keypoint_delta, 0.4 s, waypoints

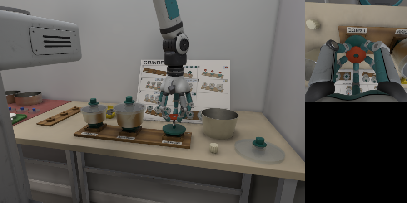R 78 248 684, 0 100 0, -40 0 91, 49, tips 0 -33 146, 31 -11 147, 19 26 146, -19 25 147, -31 -10 147. Base. Camera 346, 0 27 96, 100 1 0

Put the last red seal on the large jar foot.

R499516500494500514506500487t500506498i490505497m495492497r506492497l509503497 B500500500
